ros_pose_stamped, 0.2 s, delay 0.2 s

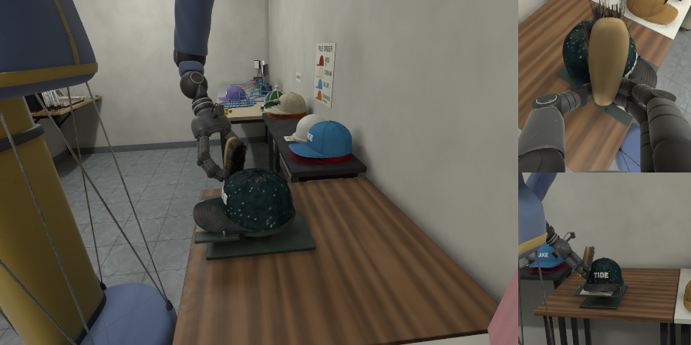R 590 -49 165, 41 -48 -77, -77 -63 -1, 31, tips 0 -27 176, 15 27 177, -15 27 178. Base. Camera 723 -714 469, -7 90 -42, 100 7 -3
pose: {position: {x: 0.5902, y: -0.0491, z: 0.1647}, orientation: {x: 0.850, y: -0.405, z: 0.305, w: 0.139}}
gripper: {position: 0.0314}
thumb: {thumb_x: 0.0000, thumb_y: -0.0273, thumb_z: 0.1757}
index: {index_x: 0.0152, index_y: 0.0266, index_z: 0.1774}
middle: {middle_x: -0.0152, middle_y: 0.0266, middle_z: 0.1775}
base: {forward: 0.0000, left: 0.0000, turn_left: 0.000}

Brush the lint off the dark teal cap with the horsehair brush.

pose: {position: {x: 0.5693, y: -0.0926, z: 0.1624}, orientation: {x: 0.926, y: -0.179, z: 0.327, w: 0.062}}
gripper: {position: 0.0167}
thumb: {thumb_x: 0.0000, thumb_y: 0.0023, thumb_z: 0.1631}
index: {index_x: 0.0152, index_y: 0.0033, index_z: 0.1697}
middle: {middle_x: -0.0152, middle_y: 0.0052, middle_z: 0.1701}
